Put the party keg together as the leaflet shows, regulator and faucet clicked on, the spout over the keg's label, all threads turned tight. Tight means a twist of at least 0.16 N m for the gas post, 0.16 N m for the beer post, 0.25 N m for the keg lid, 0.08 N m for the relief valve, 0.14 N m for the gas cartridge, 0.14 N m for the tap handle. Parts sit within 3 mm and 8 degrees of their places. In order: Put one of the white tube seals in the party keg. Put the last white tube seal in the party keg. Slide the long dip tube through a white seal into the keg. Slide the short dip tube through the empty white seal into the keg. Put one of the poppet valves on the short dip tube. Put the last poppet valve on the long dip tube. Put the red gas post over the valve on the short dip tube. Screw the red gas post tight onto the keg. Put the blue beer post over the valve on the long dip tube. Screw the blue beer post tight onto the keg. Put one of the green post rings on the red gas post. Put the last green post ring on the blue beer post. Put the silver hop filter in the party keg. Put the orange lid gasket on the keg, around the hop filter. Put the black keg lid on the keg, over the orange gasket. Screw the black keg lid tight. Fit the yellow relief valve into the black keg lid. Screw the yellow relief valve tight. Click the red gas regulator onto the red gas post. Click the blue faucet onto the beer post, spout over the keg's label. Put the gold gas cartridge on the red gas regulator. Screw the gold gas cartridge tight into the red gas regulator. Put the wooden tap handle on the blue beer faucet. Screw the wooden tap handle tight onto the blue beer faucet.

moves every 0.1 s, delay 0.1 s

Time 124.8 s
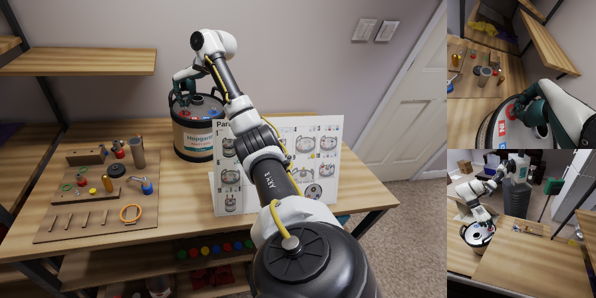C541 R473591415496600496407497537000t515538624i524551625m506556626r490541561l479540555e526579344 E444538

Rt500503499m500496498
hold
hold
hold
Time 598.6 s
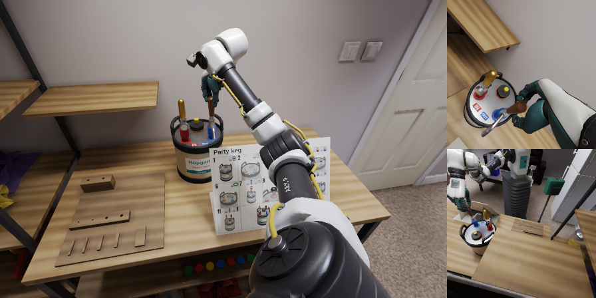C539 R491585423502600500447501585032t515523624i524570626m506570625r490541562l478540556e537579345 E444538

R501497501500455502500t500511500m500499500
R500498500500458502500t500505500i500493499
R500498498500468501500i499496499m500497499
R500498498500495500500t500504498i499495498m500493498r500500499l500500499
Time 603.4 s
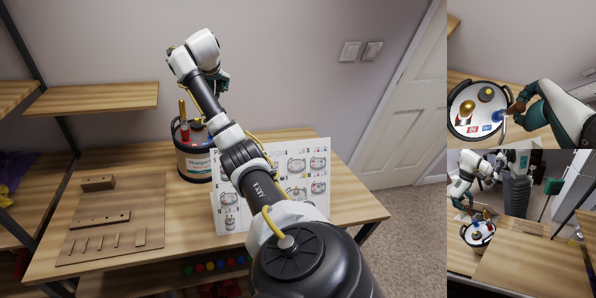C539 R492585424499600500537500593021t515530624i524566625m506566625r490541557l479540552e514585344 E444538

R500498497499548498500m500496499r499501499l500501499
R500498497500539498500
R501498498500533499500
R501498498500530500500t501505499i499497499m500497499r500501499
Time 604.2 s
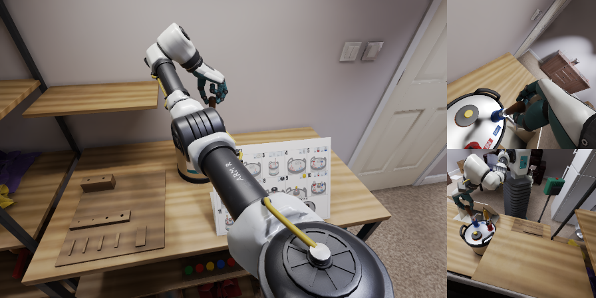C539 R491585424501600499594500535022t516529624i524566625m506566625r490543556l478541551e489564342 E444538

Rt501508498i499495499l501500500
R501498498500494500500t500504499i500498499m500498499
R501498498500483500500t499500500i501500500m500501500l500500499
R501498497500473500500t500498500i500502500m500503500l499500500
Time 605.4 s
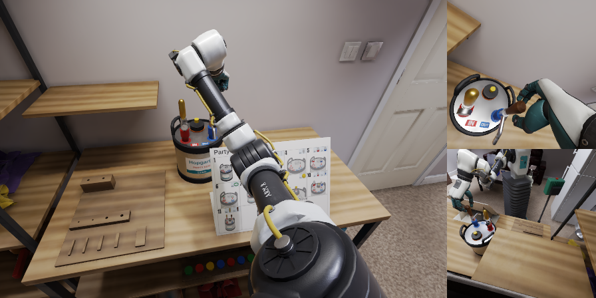C539 R492585424502600500500500600030t515524624i524570625m506569625r490542561l478540555e520585344 E444538

R499497498499446501500r500498504l501499504
R500496499499448502500r500499503l501500502
R500497500499450502500t500508500i500492500m500492500r500500502l500500502
R501497500500454502500t500502500i500499500m500499500
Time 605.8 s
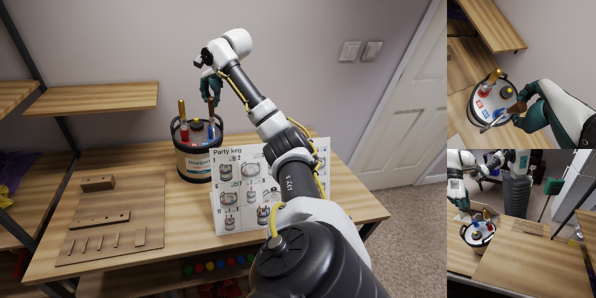C539 R491585424502600500435501576030t515524624i524570625m506570625r490540565l479539559e539577345 E444538

R501498500500457501500t500506499i499498500m500497499r500500499l500501499
R500498499500465501500t500506498i499499499m500498498r500500497l501500497
R499498498500492501500i499497499l501501497
R500498497500520500500t500507498i500495499m500495499r500500497l501501497
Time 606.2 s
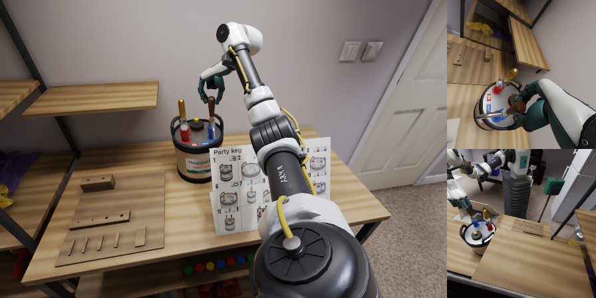C539 R491585424500600500406500535023t515529624i523567625m506567625r490540564l479539558e530571348 E444538

R501498496501537499500t500508498r500500497
R501498497501544500500t501505499i500499500m500497500l500500498
R499498497501547500500r500500497l500500498
R499498498500551500500t502505499i499498499l500500498
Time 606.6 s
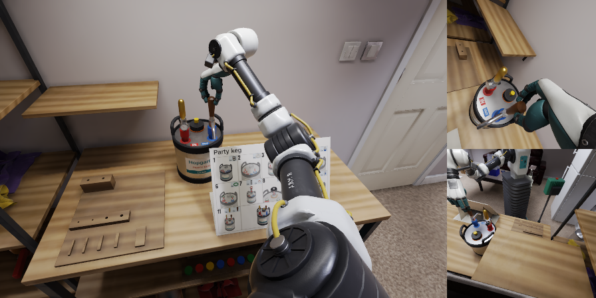C539 R491585424501600500433500574022t514530623i524567625m507567625r490540561l479540555e539575345 E444538

R499498498500553500500t502506499i499497499m499495498r500501497l500501498
R499499499500555500500t502507499i499496499l500501498
R499499498500556500500r500501498l500501498
R499499498500556499500t501508498m500496499
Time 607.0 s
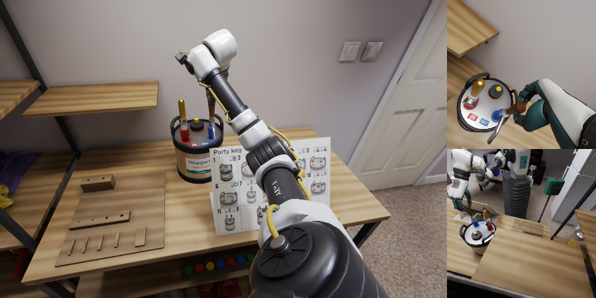C539 R491585424500600500495500600021t515529624i523566625m506565625r490541558l478541552e530583344 E444538

R499499498500557499500i500496499r500501499l500501499
R499498498499557499500
R499498498500551499500
R500498498500541498500r499501499
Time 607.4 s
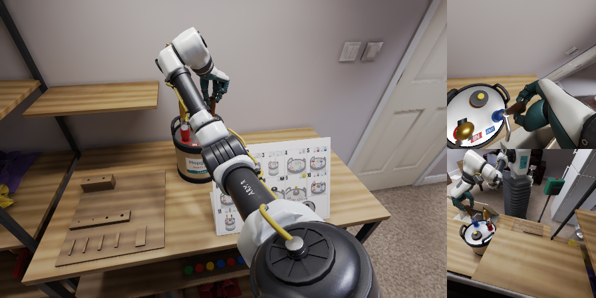C539 R491585424499600500564501577021t515530624i524566625m506565625r490542557l478542551e504582343 E444538

R500498498500533498500
R500498498499530499500t502508498
R500498498500516500500t501504499i500498500m500498499
R501498497500495500500t500499500i500501500m500501500r501500500
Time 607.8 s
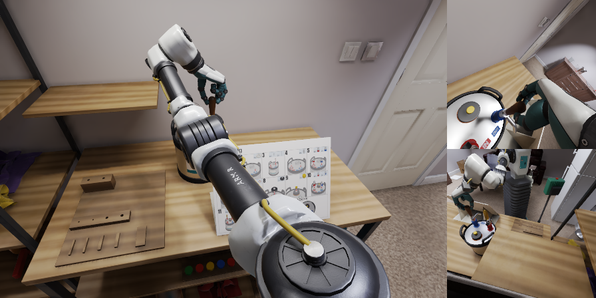C539 R491585424501600499591500541021t514530624i524566625m506565625r490543556l478542551e491569342 E444538

R501499497500477500500t500497500i500502500m500502500
R501498497500470500500i500503500m500503500
R501498498500464500500
R501498498500455501500t500499500i500499500
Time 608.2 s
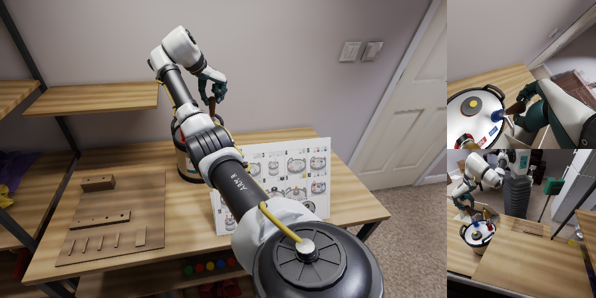C539 R491585424501600499576500565026t514527624i524569625m506568625r491543556l478542551e495575342 E444538

R501498498500447501500t500498500i499500500m500501500r500498504l501498503
R502497498500444501500r499499504l500499503
R501497498500445500500t501498500r499500505l500498505
R500497498500445500500i500501500r500499505
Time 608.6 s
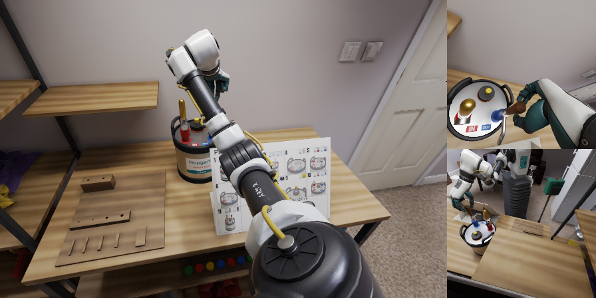C539 R492585424501600500519500598029t514525624i523569625m506569625r490541560l478541554e514585344 E444538

R499498498499444501500r500499505
R500497498499446502500r500498503l501500502
R501497498499448502500r500500502
R501497499499450502500t500507500i500493500m500492500l501500503
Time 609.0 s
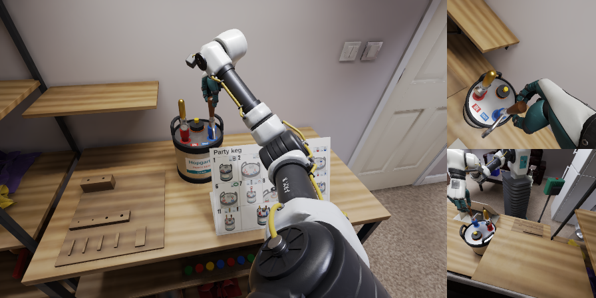C539 R491585424502600500449501586030t515524624i524569625m506569625r490540565l479540557e537580345 E444538

R501497500499454502500t500501500i500500501m500499500
R500498500500458501500t500505499i500499499m500498499r500500499l500499500
R500498499500466501500t500505499i499498499m500498498r500500497l500500497
R499498497500492500500
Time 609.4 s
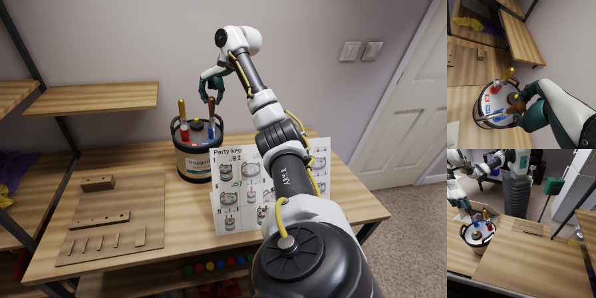C539 R492585424501600500409501542024t515528623i524568625m506567625r490540565l479539559e534573347 E444538

R500498497500520500500t500507499i500496500m500496499r500500497
R501498496501537499500r500500497l501501498
R501498497501544500500t502508498l501501498
R499498497501548500500i499495499m500495499r500500497l501501498
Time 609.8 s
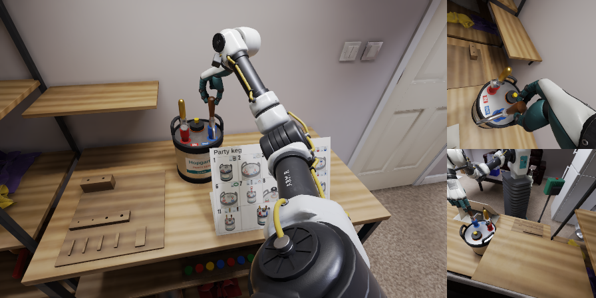C539 R492585424501600500422501562022t514530624i524567625m506567625r490540561l479540555e537574346 E444538

R499499498501551500500m500494499r500500497l500500498
R498499498501553500500l500500498
R499498499500554500500r500501498l500500498
R499499498500556500500
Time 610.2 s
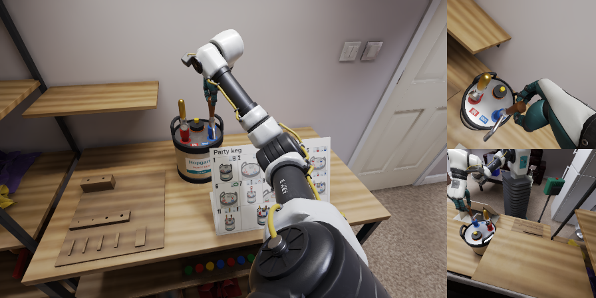C539 R491585424501600500477500597021t515530624i524566625m506565625r491540558l479540553e535581345 E444538

R499499498499556500500
R499499498500557499500t501508498m500496499r499501499l500501499
R499498498499557499500
R499498497500551498500
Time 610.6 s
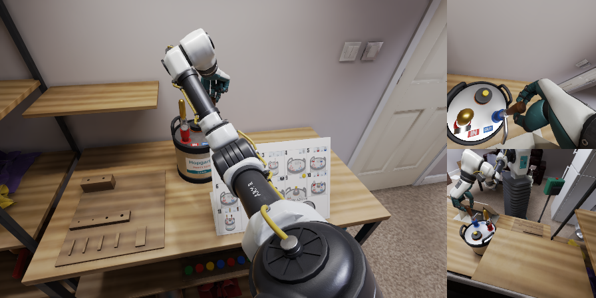C539 R491585424500600500549500587021t515529624i524565625m506565625r490541557l479541552e510585343 E444538

R500498497500541498500i500497499r500501499l500501499
R500498498500534499500
R500498498500531500500m500497498
R500498498500515500500t501503500i499499500m500499500
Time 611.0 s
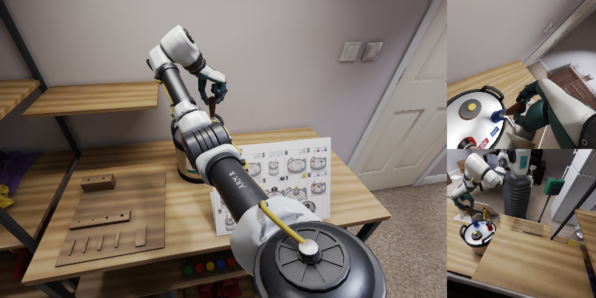C539 R491585424501600500587500549021t515529624i524566625m506565625r490542556l478542551e493573342 E444538

R501498497500493500500t500499500i499500500m500501500r500499501l500499501
R501498497500475500500t500497500i500503500m500502500
R501499497500468500500t500497500m500503500
R501498498500461500500i500502500
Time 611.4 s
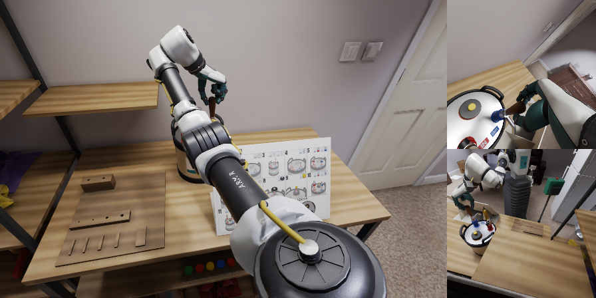C539 R491585424501600500582500557025t515527624i524568625m506567625r490541557l478541551e493573342 E444538

R501498498500452500500m500503500r500500502l501500501
R501498498500446500500t500499500i500501500r500499504l501498503
R501498498499444500500t500498500m500501500r500499503l501498505
R501497498499444501500r500499506
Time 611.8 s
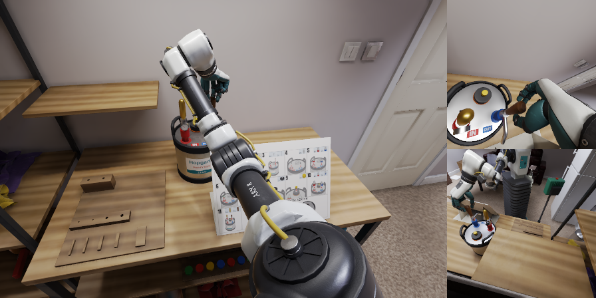C539 R492585424502600500524500597029t515525624i524569625m506570625r490540560l479540554e515586344 E444538

R500497498499445501500l500500503
R500497497500445501500r500500504l500500503
R500497498499447502500l500500502
R501497499499448502500r500500502l500500502
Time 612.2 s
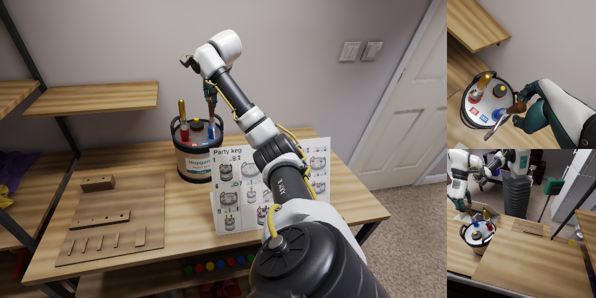C539 R491585424503600500461501592031t515524624i524570625m506570625r490540565l479539558e534582345 E444538

R500497500499452502500t500509501i500490500m500489500
R501498500500455502500t500502500i500499500m500498499
R500498500500458501500t501506499i499498500m500497499r500501498l501500498
R500498498500464501500t501506498i499499499m500498498r500500497
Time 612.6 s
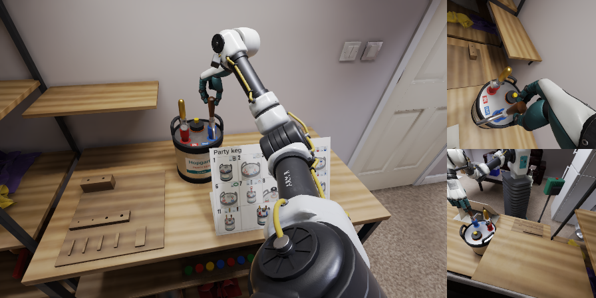C539 R492585424501600500414501552024t515528624i524567626m506566626r490540566l478539559e537574346 E444538

R499498497500478500500i499497499l501500497
Rt500507499i500494499m500495499r500500497l501500497
R501498497t500508498i500495499r500500497
R501498497500500500500r500500497l500500498
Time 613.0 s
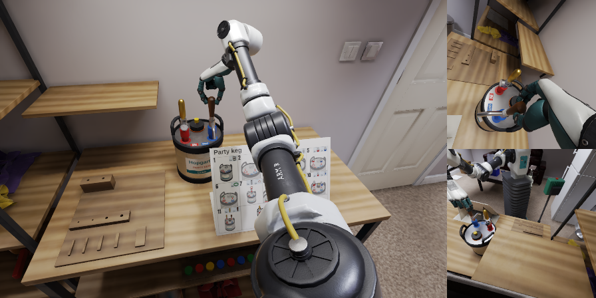C539 R491585424501600500404501528021t516529624i524566625m506565625r490540562l479539556e527569349 E444538

Rt499506498i500497499m500497499r500500497l500500498
Rt499505499l500500498
R500498497500501500500r500501498l500501498
R501498497500513500500
R501498497501527500500
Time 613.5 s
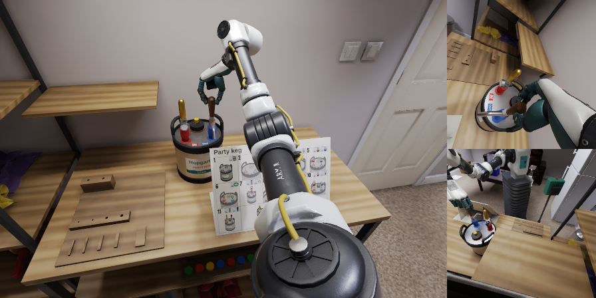C539 R491585424500600500404501528021t515529624i524565625m506565625r491540559l479540553e526569349 E444538

R501498497501537500500i499498500r499501499l500501499
R500498497501543500500t501507498
R500498498500547500500t502508498i499497499m500495498r499501499
R499498498500550500500i499496499r500501499
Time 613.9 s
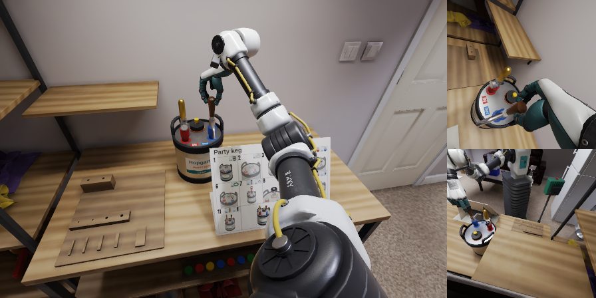C539 R491585424501600500424501565022t514529624i524566625m506566625r490541558l479541552e539575346 E444538

R499498498500552500500i499495499m500494498
R500498498500554500500r500501499l500501499
R500498498500555500500t501508498r500501499
R500499498500555499500
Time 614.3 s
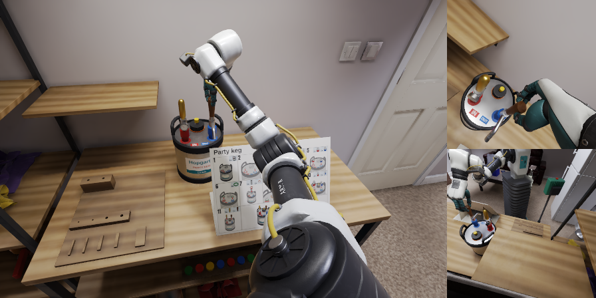C539 R491585424500600500482500598021t515530624i524566625m506566625r490542557l478541551e531583344 E444538

R500499498500556499500
R500498497500557499500
R500498497500553498500
R500498498500544498500
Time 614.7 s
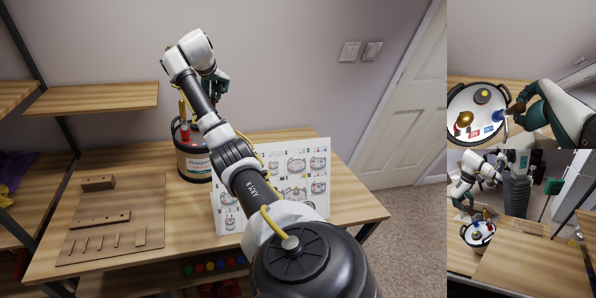C539 R492585424499600500553501585021t515529624i524565625m506565625r490543556l478542551e505583343 E444538

R500498498500536499500
R501498498500532500500t501507498i500497499m500496499
R501498497500521500500t501504499i500498499m500498499
R501498497500499499500t500501500i499500500m500499500
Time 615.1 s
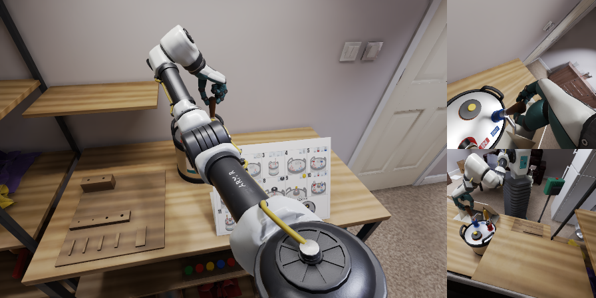C539 R491585424500600499588500547021t515529624i524565625m506565625r490543556l478542551e492570342 E444538

R501498497500479499500t500498500i500502500m500502500
R501498497500470500500t500496500i500504500m500504500
R501498498500464501500i500503500
R501498498500455501500t500498500m500502500
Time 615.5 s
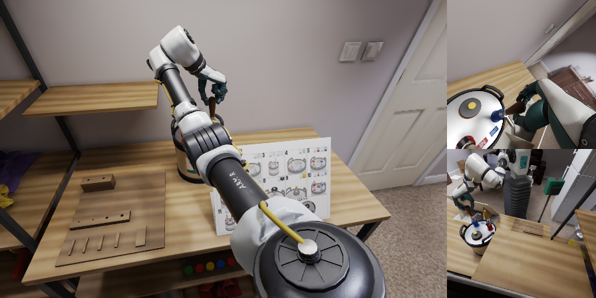C539 R492585424501600499581500559025t515527624i524568625m506567625r490543556l478542551e495575342 E444538

R501498499500448500500t500499500r500499504l500500502
R501498498500445500500t500499500l501498505
R501498498500444501500r500499503l501497505
R500497498500444501500m500501500r500497504l501498505
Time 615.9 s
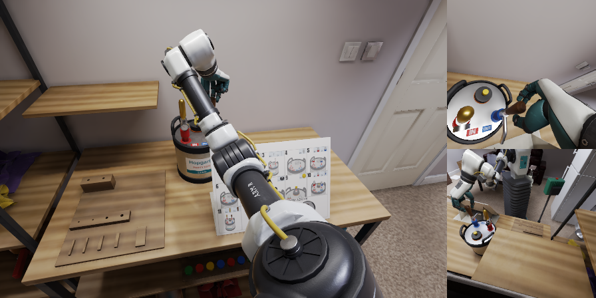C539 R492586424502600499530500595029t515525624i524570625m506569625r490542559l478542553e513585343 E444538

R500497498500445501500r500498504l500500503
R500497498499446502500l500500503
R500497498499448502500r500500502
R500496499499450502500t500506500i500493500m500493500r500501502l500499502
